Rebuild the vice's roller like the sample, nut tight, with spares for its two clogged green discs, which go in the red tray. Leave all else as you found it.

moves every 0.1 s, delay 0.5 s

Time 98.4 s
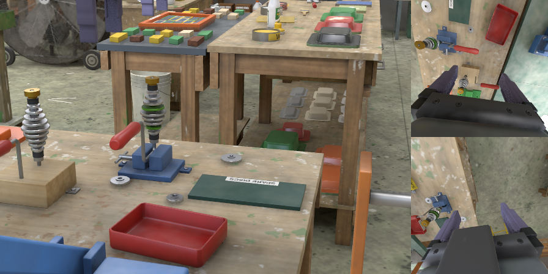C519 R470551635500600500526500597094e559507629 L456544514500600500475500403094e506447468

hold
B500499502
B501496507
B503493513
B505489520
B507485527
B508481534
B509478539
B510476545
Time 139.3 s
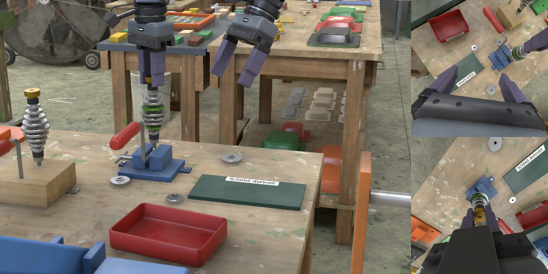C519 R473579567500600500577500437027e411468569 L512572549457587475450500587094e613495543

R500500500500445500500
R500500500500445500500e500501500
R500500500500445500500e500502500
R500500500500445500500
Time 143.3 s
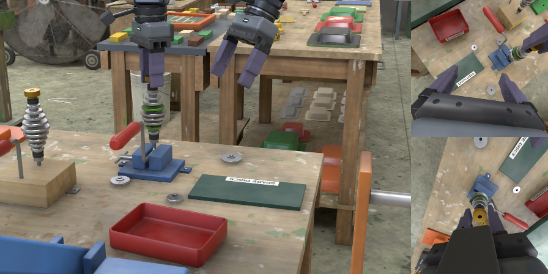C519 R473579567500600500537500407038e406479572 L512572549457587475450500587094e613495543

R500500501500506500500
R500500500500501500500
R500500500500500500462
hold
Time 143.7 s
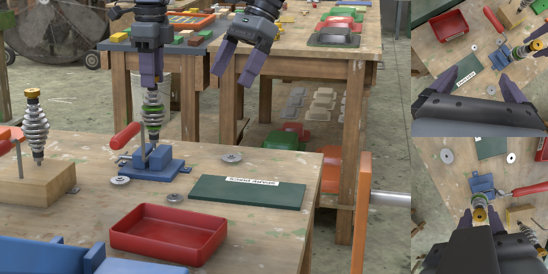C519 R473579567500600500464500407038e406479572 L512572549457587475450500587094e613495543

hold
hold
hold
R500500500
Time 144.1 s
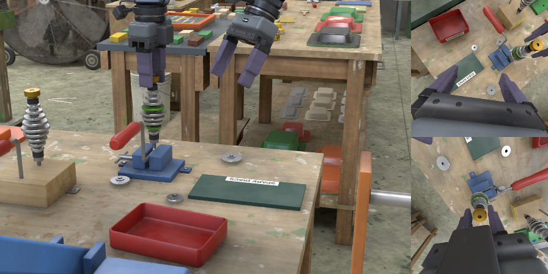C519 R473579567500600500453500412038e406479572 L512572549457587475450500587094e613495543

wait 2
R500500500500485500500
R500500500500469500500
R500500500500457500500e502491498
R500500500500450500500
R500500500500446500500
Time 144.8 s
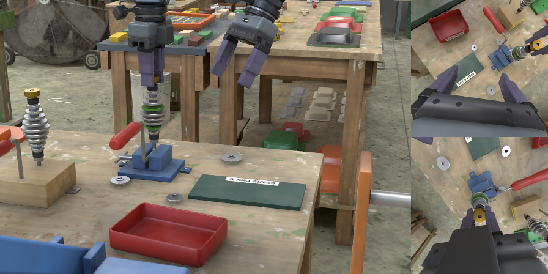C519 R473579567500600500454500411027e406479572 L512572549457587475450500587094e613495543

R500500500500445500500e505490496
R500500500500445500500
R500500500500445500500e506489497
R500500500500445500500
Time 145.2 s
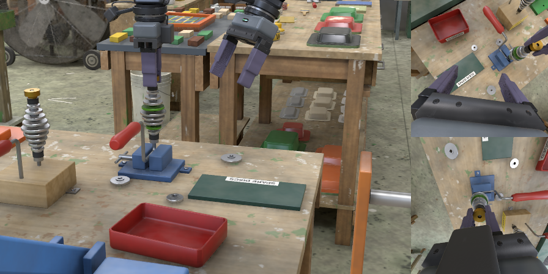C519 R473579567500600500493500400027e407477571 L512572549457587475450500587094e613495543

R500500500500446500500e507488497
R500500500500446500500
R500500500500445500500
R500500500500445500500e509487497
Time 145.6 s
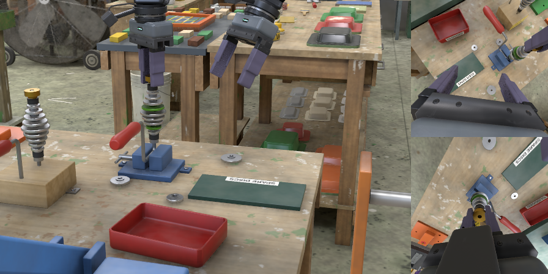C519 R473578567500600500569500427027e409473570 L512572549457587475450500587094e613495543

R500500500500445500500
R500500500500445500500
R500500500500445500500
R500500500500445500500e500500500
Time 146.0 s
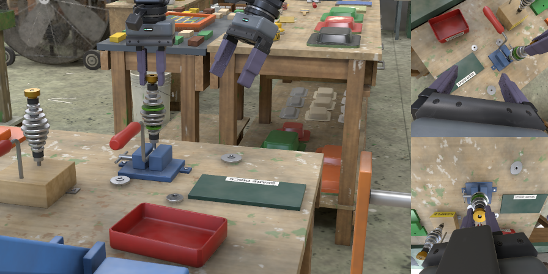C519 R473578567500600500600500501027e411468569 L512572549457587475450500587094e613495543

R500500500500445500500
R500500500500445500500e499501500
R500500500500445500500e499501500
R500500500500446500500
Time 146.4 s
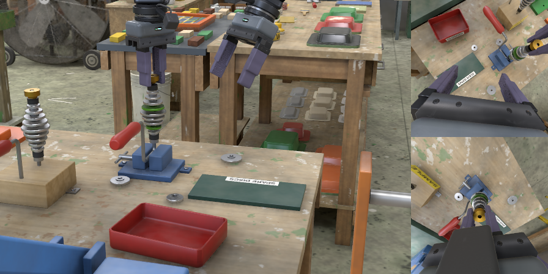C519 R473578567500600500566500575027e415463568 L512572549457587475450500587094e613495543

R500500500500447500500
R500500500500453500500
R500500500500463500500
R500498500500479500500
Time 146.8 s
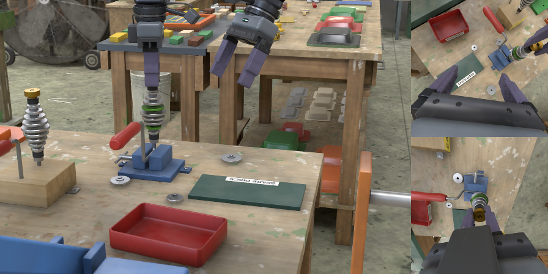C519 R473578567500600500488500599027e415462568 L512572549457587475450500587094e613495543

R500497500
R500498500
hold
hold
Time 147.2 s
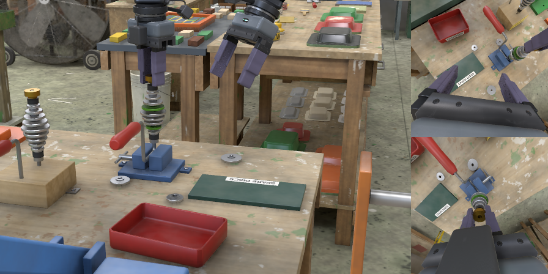C519 R473578567500600500422500562027e417459567 L512572549457587475450500587094e613495543

R500494500
R498488500
R490486501500503500500
R480487502500507500500 L499500501500500500462
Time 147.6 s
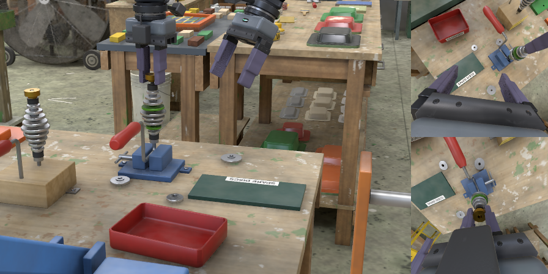C519 R473578567500600500412500547027e418458567 L512572549457587475450500587094e613495543

R467491504500510500500 L492499503
R457495505500511500500e452506529 L484499506
R453498506500512500500e443521537 L472498510
R452500507500513500500e445526543 L463496514
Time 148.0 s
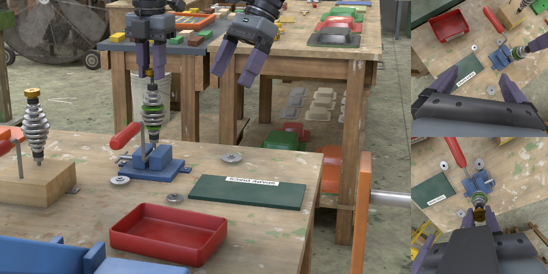C519 R472574567500600500412500547027e417456568 L512572549457587475450500587094e614495543

R451501506500513500500e453520546 L458495516
R451501505500512500500e459517549 L457496516
R453501506500512501500e467514547 L458496517
R455500506500513501500e473512546 L459495517
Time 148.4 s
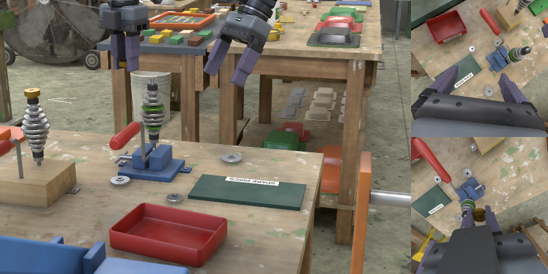C519 R456571569500600500420500560027e402454577 L507572551457587475450500587085e609496540

R462500504500512500500e480511540 L461496515
R470500504500511500500e486508531 L465496513e452491501
R480500503500510500500 L476498510e464485500
R488500501500509500500 L486499506e478487500
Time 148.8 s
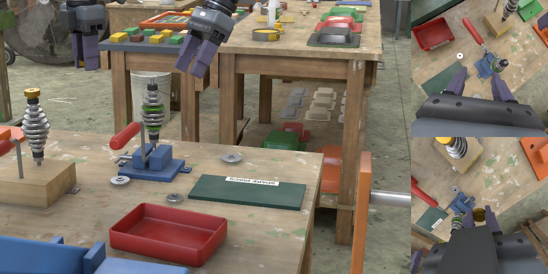C519 R435571571500600500433500574027e380463598 L489570558457587475450500587056e583499532

L494500502
L498499500
hold
R500500500
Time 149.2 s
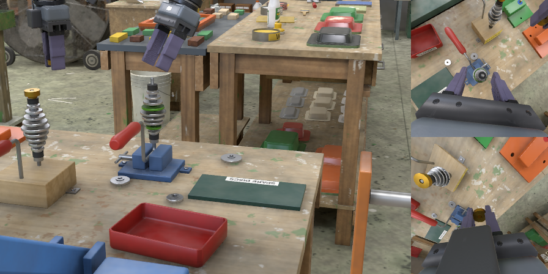C519 R419571574500600500448500585027e371468615 L473568565457587475450500587056e558497532

L500501500500500500484
L500507500
L501516500
L501525500
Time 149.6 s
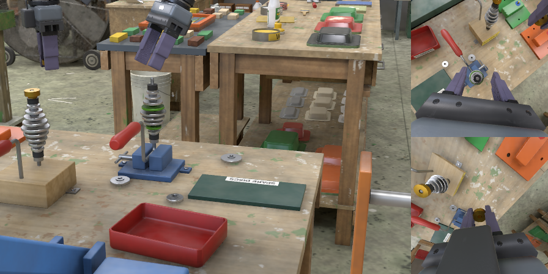C519 R417571574500600500453500588027e370468618 L470568565457587475450500586056e552494532

L501530499
L501524499
L500515500
L500507500
hold
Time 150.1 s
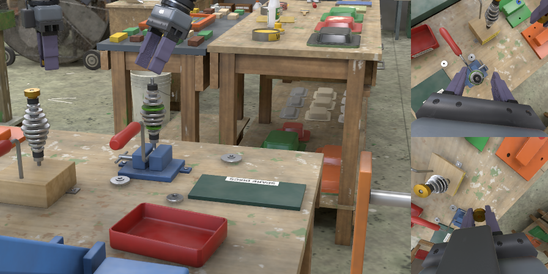C519 R417571574500600500453500588027e370468618 L470571566457587475450501587049e553496532

hold
L500500500500500500460
hold
hold
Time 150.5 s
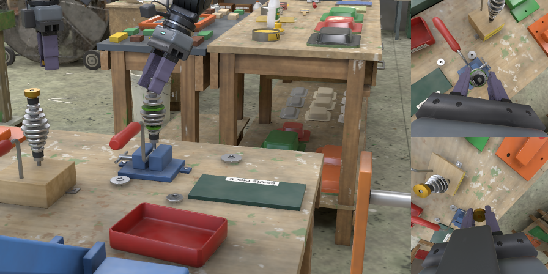C519 R417571574500600500453500588027e370468618 L470582565457587475450501586040e556502534

hold
hold
hold
hold
hold
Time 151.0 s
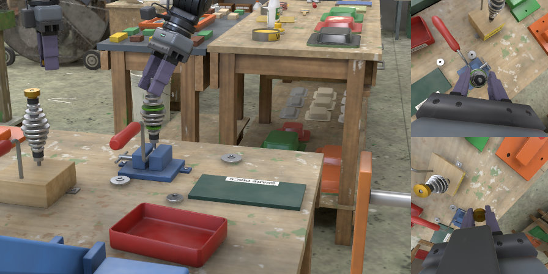C519 R417571574500600500453500588027e370468618 L470582565457587474450501586040e556503534

L500497500
L500494500
L500488500
L500483500
L500479500
L500477501
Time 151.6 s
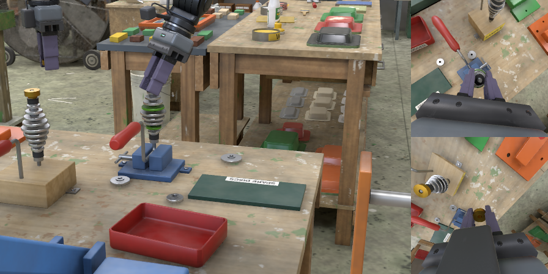C519 R417571574500600500453500588027e370468618 L470582565457587475450501586024e556503534

L504479503e495485495
L510483505e495479495
L516490509e496479495
L519496511e499487497
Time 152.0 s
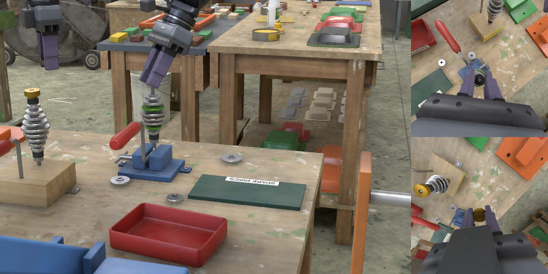C519 R417571574500600500453500588027e370468618 L471577565457587475450500586024e555500533

L520505512e504500498
L520512512e507509499
L517518511e509514500
L514522509e511517501
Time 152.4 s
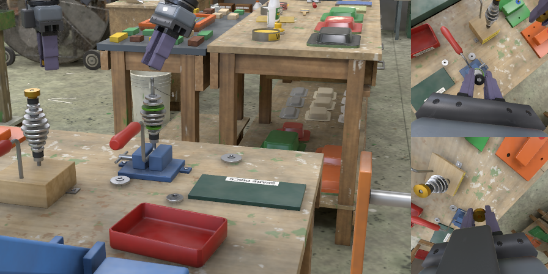C519 R417571574500600500453500588027e370469618 L473568567457587475450500587024e553493531

L512524507e515521502
L510525506e520526505
L508526506501500500500
L507527505
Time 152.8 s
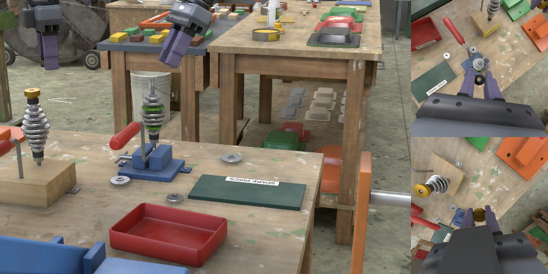C519 R417571574500600500453500588027e370469618 L481570572457587474450500587024e554492531

L506527503
L505527503
L504526503
L504527502
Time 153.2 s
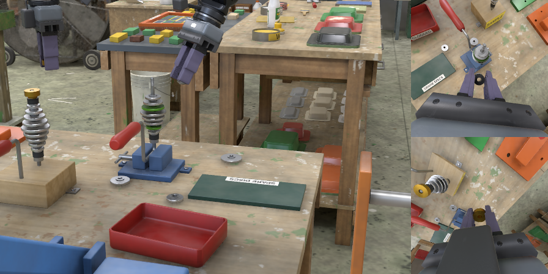C519 R417571574500600500453500588027e370469618 L487580575457587475450501586024e560501533

L503527502
L502527501
L501527501e492508504
L501527501e499514506
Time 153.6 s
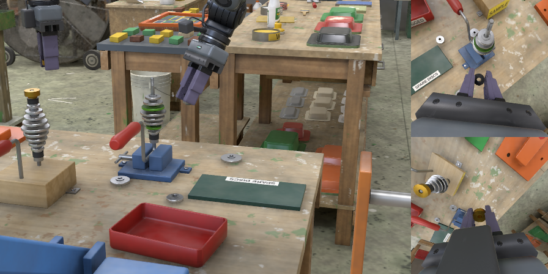C519 R417571574500600500453500588027e370469618 L489592577457587475450500586024e566506534

L502527501e503517508
L501527501e504518509
L501525501e505519510
L500521501e507518510
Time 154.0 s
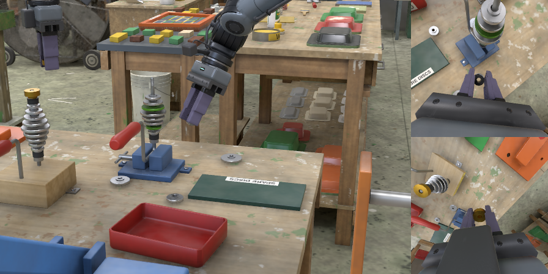C519 R417571574500600500453500588027e370469618 L491605577457587475450500586024e563507535

L500515500e507514508
L500510500500500501514e505510506
L500505500e506507504
Le507505503
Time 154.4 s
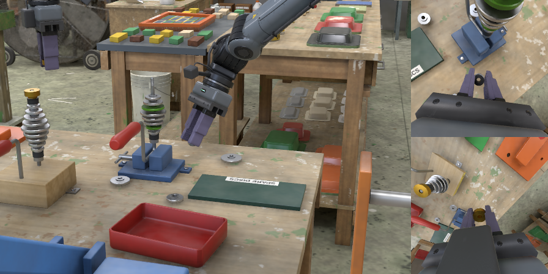C519 R417571574500600500453500588027e370469618 L491617578457587475450500586024e564514538

hold
hold
hold
L500494500e508502502
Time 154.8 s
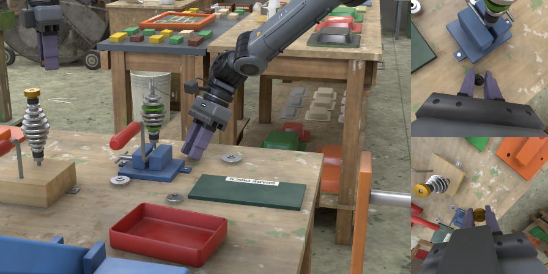C519 R417571574500600500453500588027e370469618 L491624578457587475450500586024e566521542

L500486499e517502502
L499474499e518497499
L497463498500500500518
L493456496
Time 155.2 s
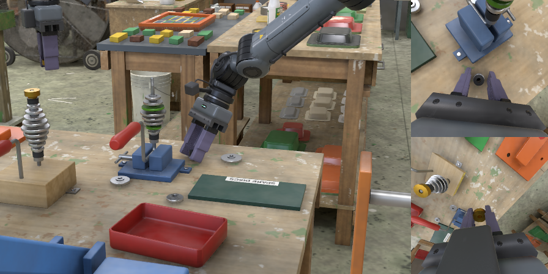C519 R417571574500600500453500588027e370469618 L492624578456587475450500586038e568522542

L491455495
L487454493
L482457489
L476465484
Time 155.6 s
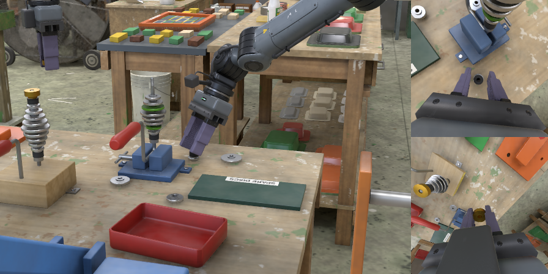C519 R418571574500600500453500588027e370469618 L491618578457587475450499586038e574522542

L471474482
L471487483
L475499486
L483504490
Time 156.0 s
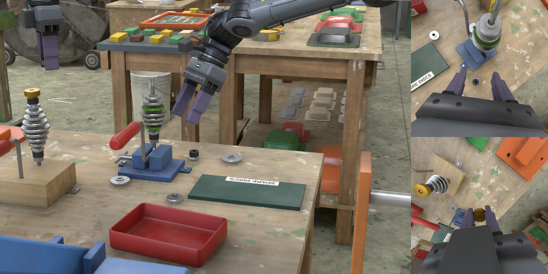C519 R418571574500600500453500588027e370469618 L487598576456586475450499587056e581521543

L490503494
L496502497
hold
hold
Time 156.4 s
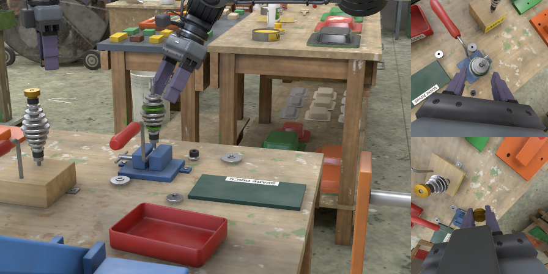C519 R417571574500600500453500588027e370469618 L476586568456586475450499586056e572525545

L500500500500500500460
L500500500500500500460
L500500500500500500460
hold
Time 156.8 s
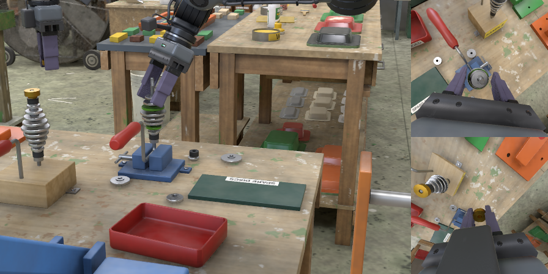C519 R417571574500600500453500588027e370469618 L470588565457587475450500586056e568525544

hold
L500500500500500500460
L500500500500500500490
L500500500500500500490
L500500500500500500490
hold
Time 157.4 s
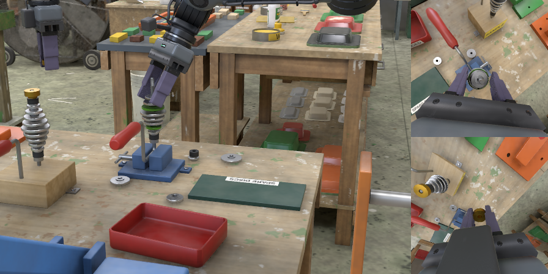C519 R417571574500600500453500588027e370469618 L470588565457587475450500586043e568525544

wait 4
L500496500
L500490500
L500481500
L500474500
L499469499e479480488
L499467500e474465481
L501473504e476464483
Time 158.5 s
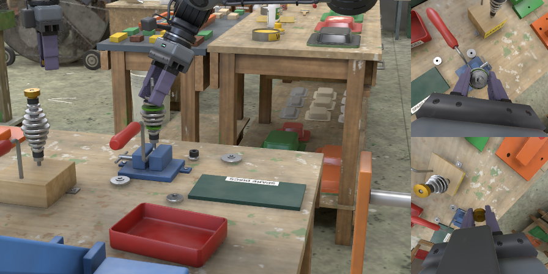C519 R417571574500600500453500588027e370469618 L471587565457587475450499586039e568524544

L503481511e478469488
L504489517e479475492
L505496520e478479496
L505505521e479485499
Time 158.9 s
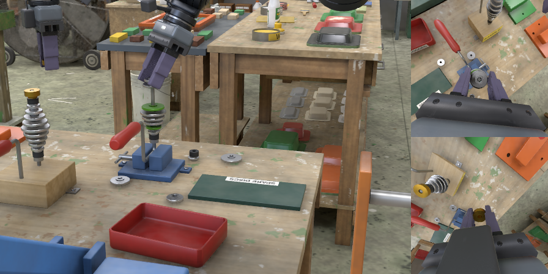C519 R417571574500600500453500588027e370469618 L470576566456586475450499586039e563520542

L505513521e480489502
L505519519e485496503
L504522515e495512507
L504524512e503521509
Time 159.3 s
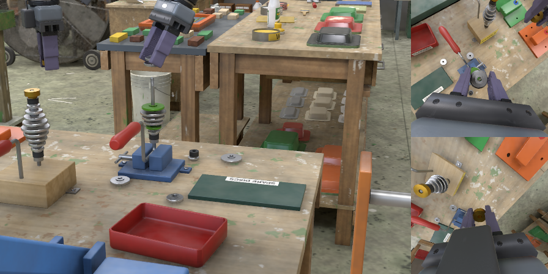C519 R417571574500600500453500588027e370469618 L471567570456586475450500586039e554507536

L503525511e505520509
L502526508
L501526507
L502527506
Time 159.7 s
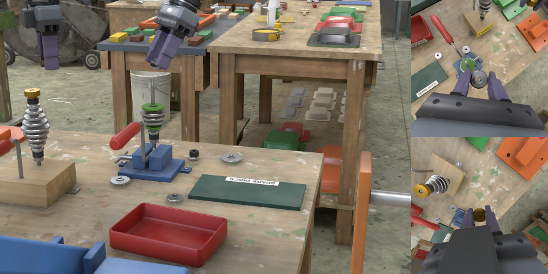C519 R417571574500600500453500588027e370469618 L474572579457586475450500586039e545502536

L501527506
L501526505
L501526504
L501527502
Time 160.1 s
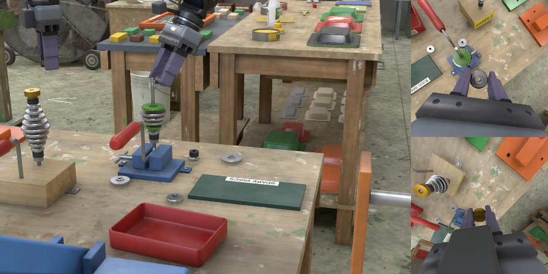C519 R417571574500600500453500588027e370469618 L475583583457587475450500586039e547511539

L501527502
L501527502
L500527502
L500527501
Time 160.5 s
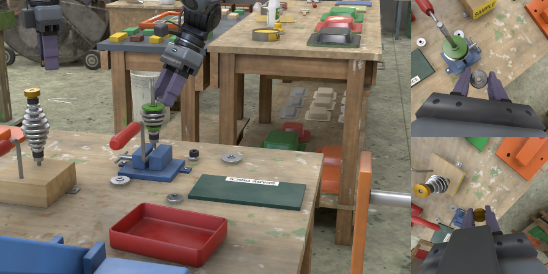C519 R417571574500600500453500588027e370469618 L475596586457587475449500586039e549514541

L500526502e494508507
L500524501e501513508
L501520500e505514507
L501516500e506512505
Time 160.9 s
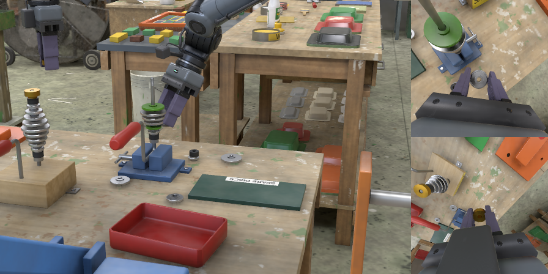C519 R417571574500600500453500588027e370469618 L476608587457587475450500586039e545514541

L500511500500500500514e504509504
Le502504502
hold
hold
